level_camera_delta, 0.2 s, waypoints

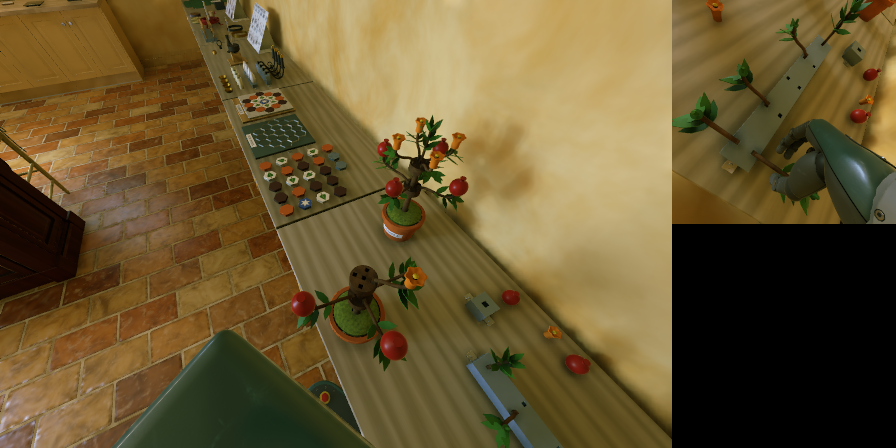R 601 692 -199, 16 92 -37, -44 40 80, 29, tips 15 24 124, 23 68 126, 6 68 125, -10 40 66, -21 39 59. Base. Camera 1595, 0 79 61, 100 0 0

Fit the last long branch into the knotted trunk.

R501505498500500500493t500502500i500495500m500496500r500500500l500500499 B500500500
